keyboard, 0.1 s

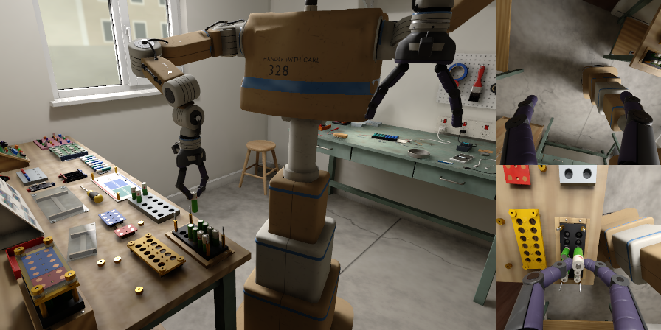R -162 419 835, 0 100 0, 72 0 70, 12, tips 0 -15 145, 0 14 146. L 311 129 583, 0 100 0, -90 0 43, 126, tips 0 75 146, 0 -74 147. Base. Camera 1371, 0 36 93, 100 0 0

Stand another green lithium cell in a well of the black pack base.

R> d1 f13 s1 x12
